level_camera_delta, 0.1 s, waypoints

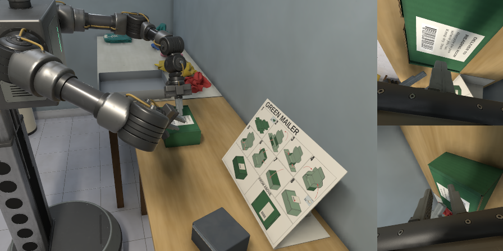R -9 614 1011, 61 56 57, -60 79 -14, 30. L -8 611 1097, 14 88 -45, 97 -2 26, 0. Base. Camera 1529, 2 52 85, 100 -5 0

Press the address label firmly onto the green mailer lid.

R493466472500500500529 L478481535500500500527 B500500499
